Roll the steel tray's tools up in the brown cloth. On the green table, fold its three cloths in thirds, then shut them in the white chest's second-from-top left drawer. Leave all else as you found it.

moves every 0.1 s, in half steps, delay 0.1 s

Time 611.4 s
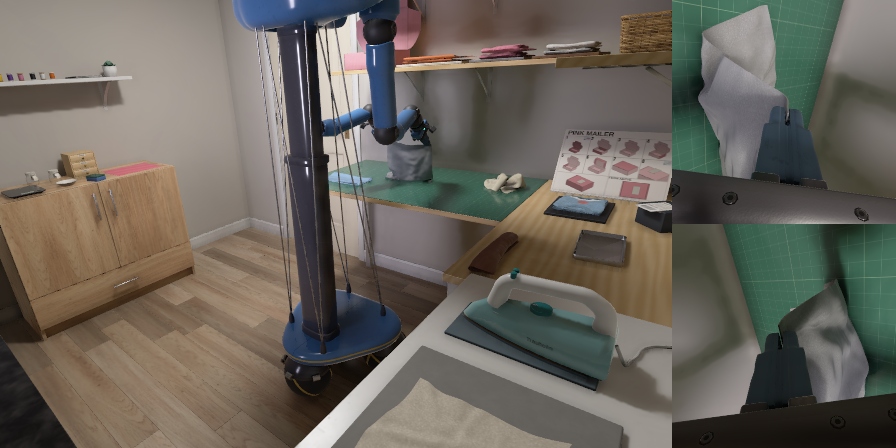C521 R610592747544573552452568445002e548558646 L566591784544573552548432556002e473558713

R472548464488500510500 L473548462488500510500
R472546464488498510500 L472546464488500510500
R472546464488500510500 L470546465488500510500
R472546464488500510500 L473546465487500509500
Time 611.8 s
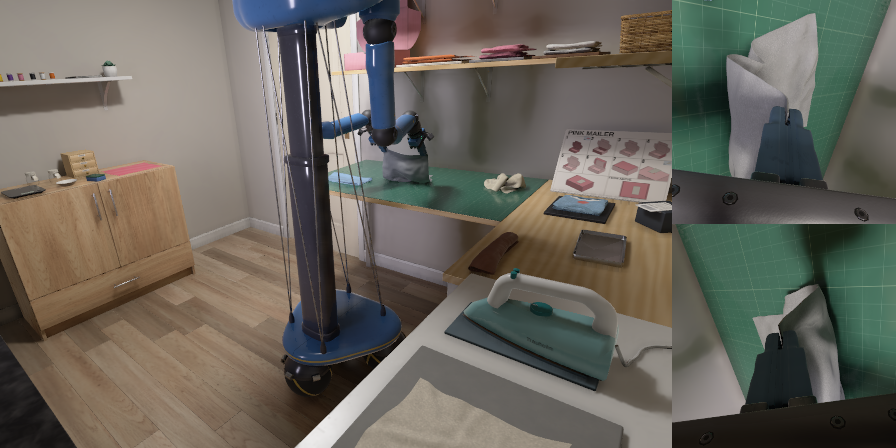C521 R604602738538581545447559438002e545559642 L560602776538581545553441561002e469558710

R471546467488500510500 L473546465487500509500
R473548465488500510500 L470548465488500510500
R473546465488500510500 L472546464488500510500
R472546464488500510500 L472546464486500512500
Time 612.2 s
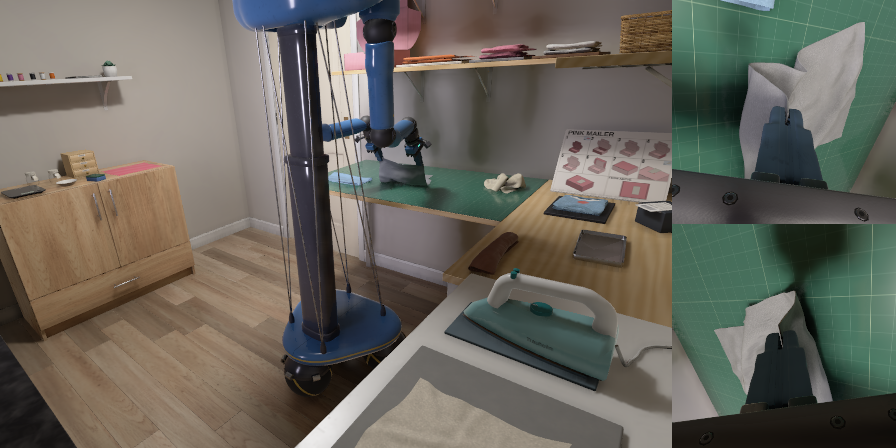C521 R597614730530588536443547433002e543559638 L553614767531588536557453567002e465559708

R470544462488500510500 L472544464486500512500
R470542462486500512500 L472542464488500510500
R469538463486500512500 L468538462488500510500
R468534462486500512500 L468532462486500512500
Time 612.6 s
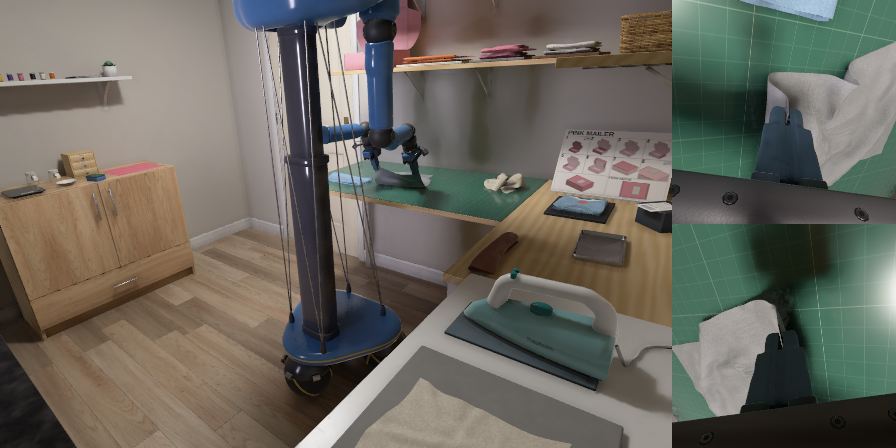C521 R592622723524593528439537429002e542559636 L548622760524593528560463571002e463559707

R465530459485500513500 L466530460485500513500
R466526460485500513500 L465528459485500513500
R466526460485500513500 L465528459485500513500
R465528459485500513500 L465528459485500513500
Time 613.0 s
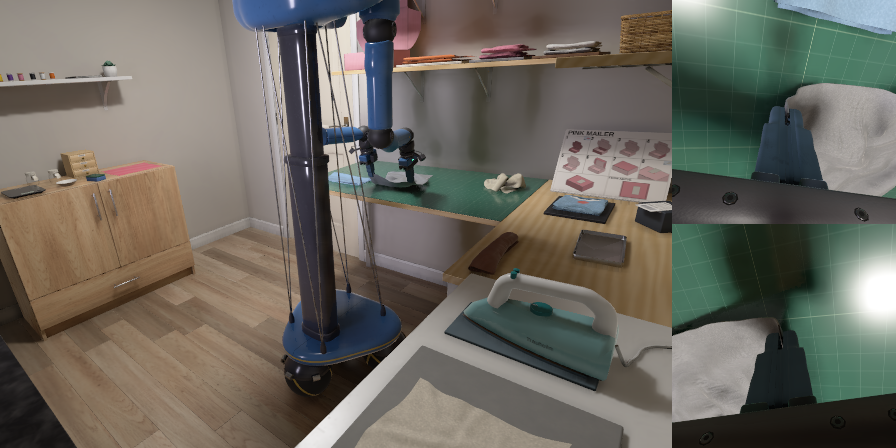C521 R584629714515597517436523426002e541559633 L540629751515597518563477574002e461559706

R464528457485500513500 L465526459485500513500
R464524457485500513500 L465524459485500513500
R462520456485500513500 L462522456485500513500
R461518454485500513500 L461518454485500513500
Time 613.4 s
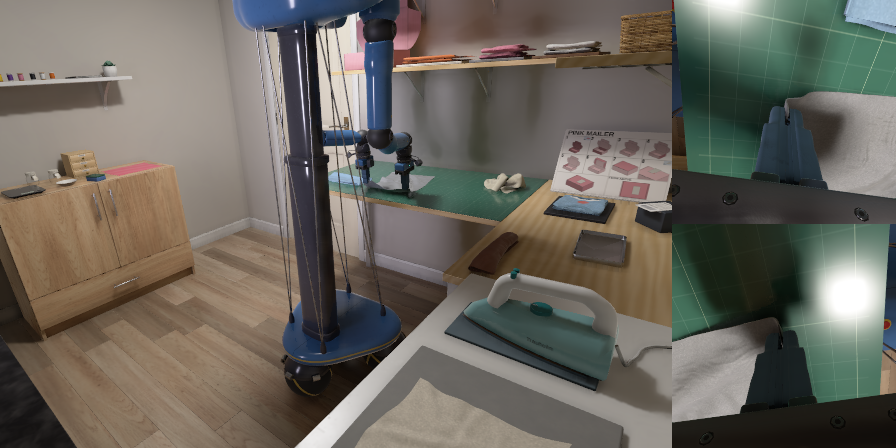C521 R576635705505600506435508424002e540559631 L532635742505600506565492576002e459559705

R461518454485500513500 L461516454485500513500
R461516454485500513500 L461514454485500513500
R460514453485500513500 L460514453485500513500
R462512456486500512500 L462514456486500512500
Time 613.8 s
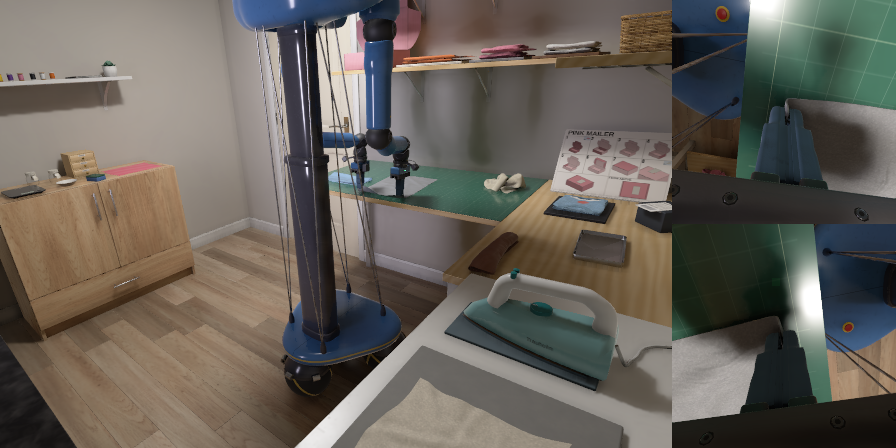C521 R566639693494600493435491424002e538558627 L522639731494600494565509576002e455559703

R477508473491500508500 L477508473491500508500
hold
L500500500
hold
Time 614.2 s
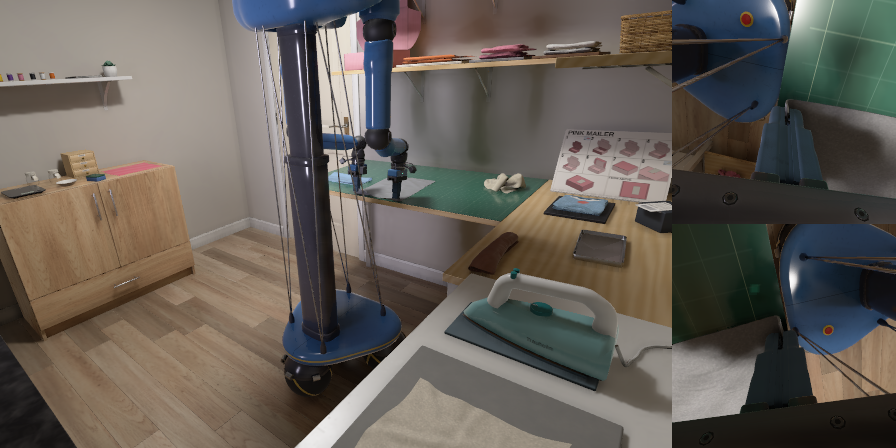C521 R563640690491599489435486425002e538558626 L519640727491599490564514575002e454559703

hold
R500498500 L500498500
Re498512494 Le496512498
R500498500e496522493 L500498500e492522497
